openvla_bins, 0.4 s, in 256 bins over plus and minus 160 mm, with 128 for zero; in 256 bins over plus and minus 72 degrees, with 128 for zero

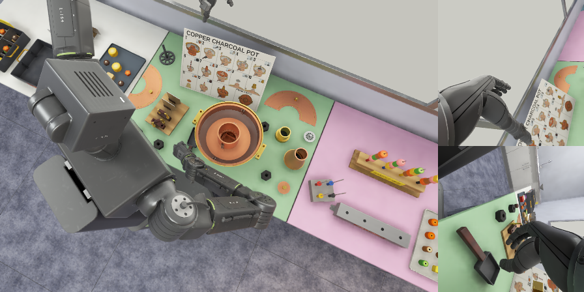R -151 14 1162, 20 -29 93, -94 -34 9, 28, tips 12 19 105, 20 59 105, 5 60 105, -8 34 56, -18 33 50. L -3 -414 797, 0 27 96, -78 60 -16, 81, tips 13 10 103, 18 -89 104, 3 -90 105, -11 -90 102, -24 -88 86. Base. Camera 1228, 0 -26 -96

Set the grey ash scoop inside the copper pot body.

130 135 156 129 128 127 90 128 128 128 128 128 128 128 128 128 128 128 128 128 128 128 128 128 128 128 128 128 255 128 128 128 128 128 128 128 128 128 128 128 128 128 128 128 128 128 128
